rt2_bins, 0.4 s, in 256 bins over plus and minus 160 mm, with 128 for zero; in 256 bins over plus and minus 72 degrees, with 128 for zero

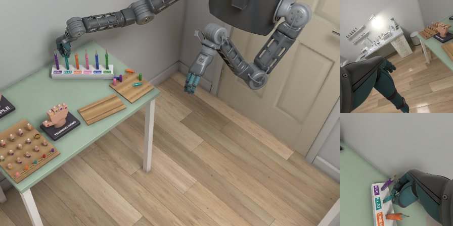R 499 -686 890, 2 11 -99, -11 -99 -11, 5, tips 14 37 124, 24 58 126, 7 56 125, -10 40 63. L 460 -2 1068, 0 0 -100, -100 0 0, 96, tips 15 12 123, 21 -106 124, 4 -106 125, -13 -107 122. Base. Camera 1612 474 2301, -58 -29 -76, -52 85 7

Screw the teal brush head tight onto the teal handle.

0 128 128 128 128 127 60 255 128 128 128 127 127 128 128 129 129 128 128 126 128 128 128 128 128 128 0 128 128 128 128 128 128 128 128 128 128 128 128 128 128 128
